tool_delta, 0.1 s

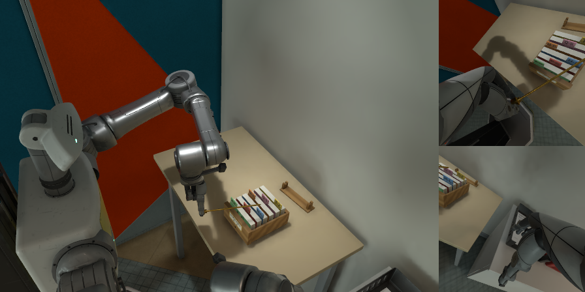R 125 800 384, 0 100 0, 92 0 39, 104, tips 9 -10 133, 25 112 135, 7 113 135, -11 113 131. L -52 823 699, 12 91 -40, 15 -42 -90, 6, tips 16 -35 134, 17 -65 135, 7 -49 68, -11 -47 60. Base. Camera 995, 0 63 78, 100 -1 0

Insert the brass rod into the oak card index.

R500500500i500500500 L455515531498506485494t501483495i503517494m500500500r500500500 B500500500
